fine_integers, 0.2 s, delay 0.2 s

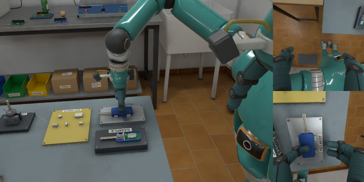R 465 -267 33, 0 -10 -100, 1 -99 10, 40, tips 0 -30 132, 12 27 130, -12 27 130. L 301 219 310, 0 0 -100, 0 -100 0, 126, tips 0 75 145, 12 -74 147, -12 -74 147. Base. Camera 467 422 507, -7 -85 -53, -100 9 -2
46530,-26673,3286,30421,223,18,3988,0,-2986,13241,1152,2697,13037,-1151,2728,13048,30107,21872,30956,31408,24,-5,12610,0,7515,14544,1151,-7406,14654,-1151,-7406,14654,0,0,0

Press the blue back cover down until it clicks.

46517,-26643,3444,30390,204,19,3958,0,-2888,13002,1151,2686,13026,-1151,2675,13035,30087,21876,30975,31407,19,3,12610,0,7514,14544,1151,-7406,14654,-1152,-7406,14654,-16,24,1
